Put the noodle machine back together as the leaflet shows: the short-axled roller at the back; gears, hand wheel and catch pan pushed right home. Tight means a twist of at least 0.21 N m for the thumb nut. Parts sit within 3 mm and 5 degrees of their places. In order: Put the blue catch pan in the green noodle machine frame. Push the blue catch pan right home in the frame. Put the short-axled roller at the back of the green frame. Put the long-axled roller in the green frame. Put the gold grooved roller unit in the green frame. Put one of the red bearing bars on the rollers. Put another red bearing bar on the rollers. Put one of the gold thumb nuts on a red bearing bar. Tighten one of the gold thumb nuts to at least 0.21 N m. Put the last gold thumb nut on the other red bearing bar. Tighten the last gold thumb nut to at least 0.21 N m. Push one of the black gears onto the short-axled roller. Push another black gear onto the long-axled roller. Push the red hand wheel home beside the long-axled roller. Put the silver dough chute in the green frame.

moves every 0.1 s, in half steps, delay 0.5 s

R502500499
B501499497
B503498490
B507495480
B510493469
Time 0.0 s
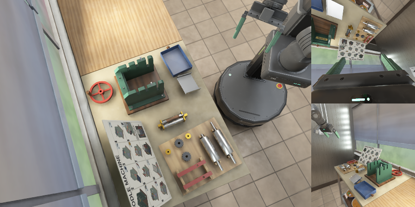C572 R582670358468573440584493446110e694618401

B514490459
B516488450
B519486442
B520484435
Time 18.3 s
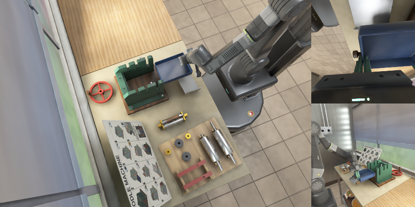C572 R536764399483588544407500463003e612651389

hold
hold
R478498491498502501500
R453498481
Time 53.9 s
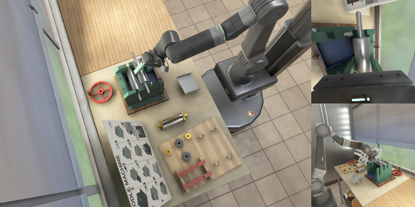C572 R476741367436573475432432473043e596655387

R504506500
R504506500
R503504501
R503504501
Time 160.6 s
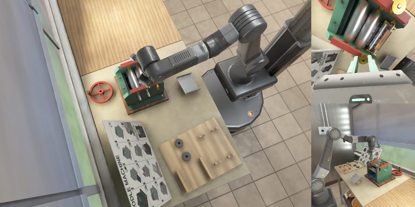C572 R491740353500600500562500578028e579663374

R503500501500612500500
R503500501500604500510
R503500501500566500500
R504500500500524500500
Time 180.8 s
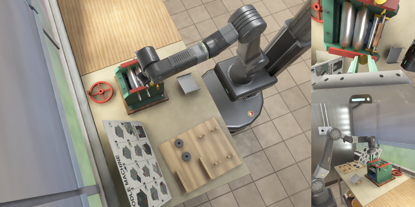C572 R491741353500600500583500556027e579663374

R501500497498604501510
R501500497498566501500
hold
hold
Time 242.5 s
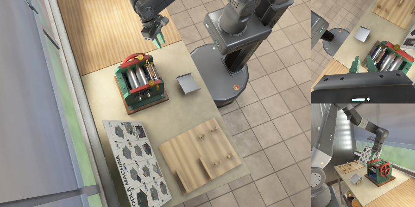C572 R504720391532592478453496412022e560616428

R538520473506468522500
R540526467506468522500
R542532462506468522500
R545542456503468521500
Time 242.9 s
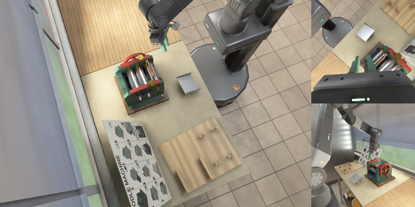C572 R509721389525596487467496406022e567614426

R549552450501468520500
R551560444500468518500
R550568438498468514500
R549574436497470512500
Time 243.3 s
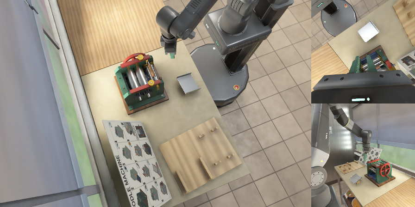C572 R517726383511599496491497400022e575612423

R549574436497472512500
R547574437494474512500
R537572449495478509500
R525566464496484506500
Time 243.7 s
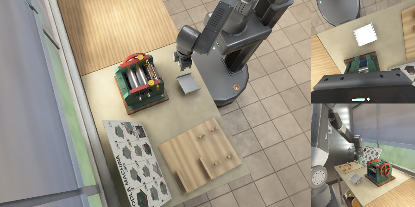C572 R528739370495600499519500402022e579613415

R510548480
R502530495
R498514501
hold
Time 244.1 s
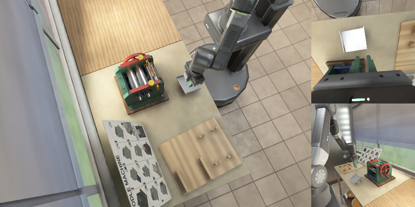C572 R538753358488599496537500407022e581620400

hold
hold
hold
hold
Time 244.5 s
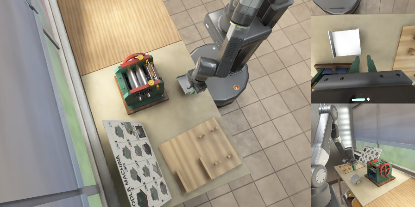C572 R541765352486599494543500410022e580626390

R498498505
hold
hold
hold
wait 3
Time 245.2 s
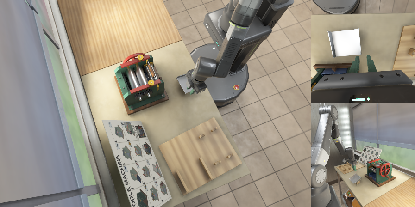C572 R540765352486599493543500410022e579627390

R503522510500498500500
R503544516
R500548513
R497538504
R496528502
R498520501
R499510503
R501504502
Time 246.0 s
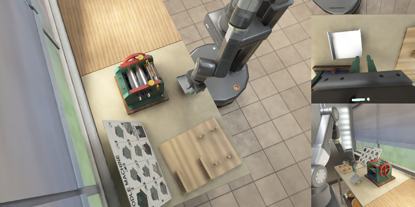C572 R541770354486599493544500410022e578629387

hold
R501498502500500500478
hold
hold
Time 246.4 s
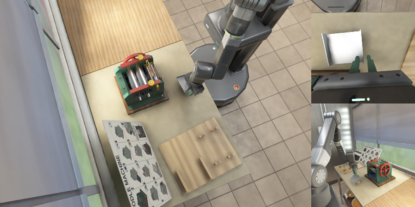C572 R540776354486599493544500410022e575634382

hold
hold
hold
R498468501
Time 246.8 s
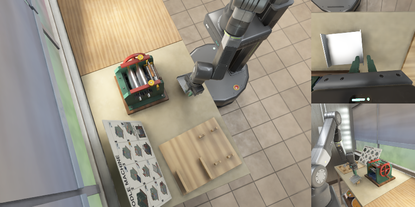C572 R540777354486599493544500410022e575634382

R494436501
R480418501
R463414498
R449410496500502500500
R440406496
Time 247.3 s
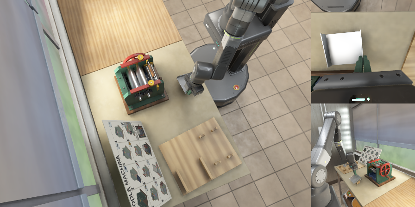C572 R540777354486599494544500410002e575634382

R437404495501502502500
R437404495
R436408496500502500500
R432410497500504500500
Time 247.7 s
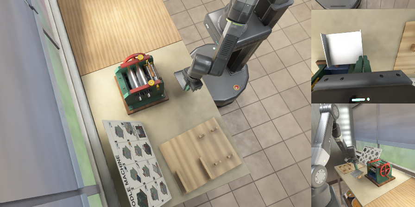C572 R536762354486599493544500410002e577625393

R427412500
R425418501
R427430504500502500500
R432444506
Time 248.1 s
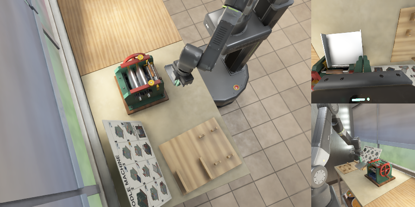C572 R521739352486599493542500409002e577619404

R447460506499502503500
R462474505
R460476504500502500500
R444476505
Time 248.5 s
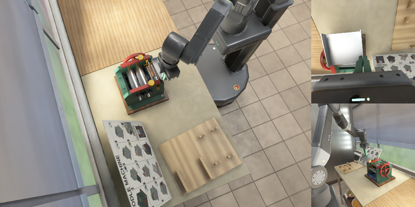C572 R505721351486599493541500409002e574617409

R420484501500502500500
R403494496501502502500
R398516487501502502500
R403538478500502500500
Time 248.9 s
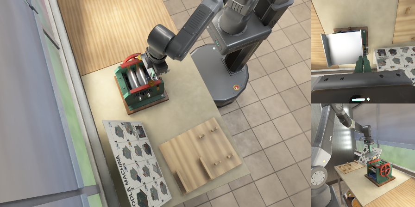C572 R495714352485599493540499408002e569619409

R409554473500502500500
R417562471
R433564477499502503500
R452560483
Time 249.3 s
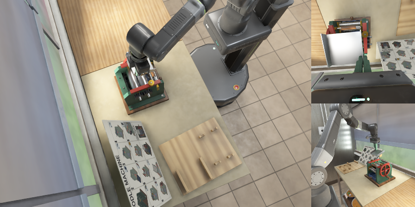C572 R475712351485599494538500408002e559625405

R476544492
R495528498
R503510501
hold
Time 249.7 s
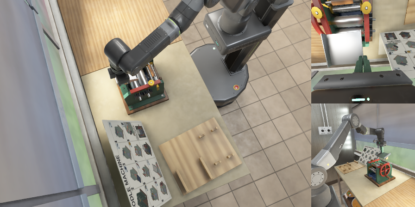C572 R456724345486599494537500407002e543641396

R501498502
hold
hold
hold
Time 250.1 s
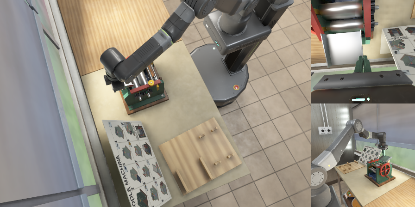C572 R451733343485599494536499407002e537650392

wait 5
R504498503502500499500
R504502503
R503506501502500499500
R503508501
R502508504
R502508504
R502508504
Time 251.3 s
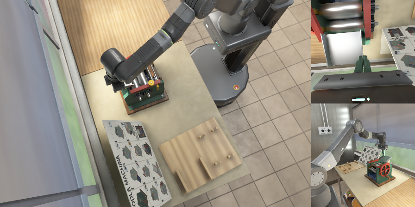C572 R451733343485599494536500407002e537651392

R501508502
R501508502
R501506502
R504506503
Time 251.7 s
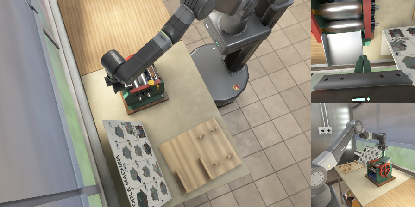C572 R452735343486599495537500407002e537651392

R502506504
R501506502
R501508502
hold
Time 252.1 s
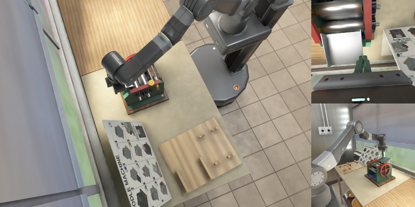C572 R451738343486599495536500407002e536652391

R501508502
hold
hold
R501498502
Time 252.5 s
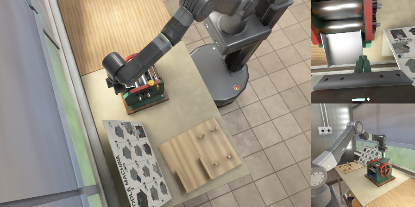C572 R451740343486599495536500407002e536653391

hold
hold
hold
hold
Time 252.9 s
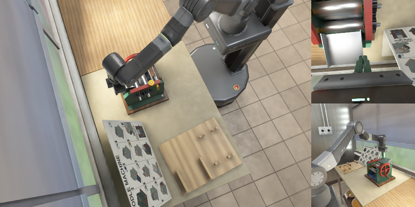C572 R451740343486599495537500407002e536653391

hold
hold
hold
R501498502500500500512
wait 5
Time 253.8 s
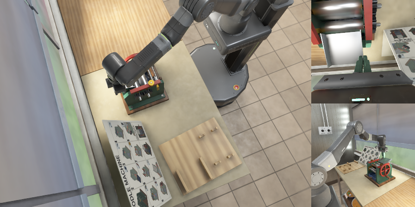C572 R451740343486599495536500407002e536653391

R509470505
R518442509500500500540
R538432519500500500540
R560444531500500500540
R578454542500500500540
R591464550500500500540
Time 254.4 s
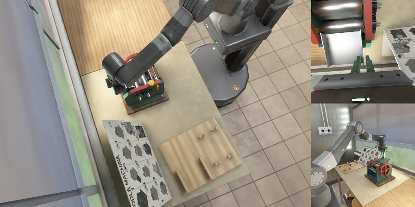C572 R451740343486599495536500407014e536653391

R594468552500500500522
R595468554
R595470554
R594470552
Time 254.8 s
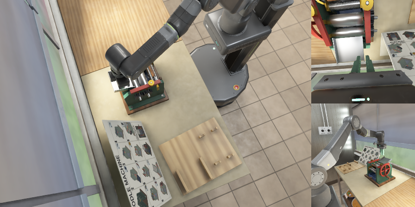C572 R459728346486599495537500407016e543642396

R584474546
R569478538
R548484526
R530488517
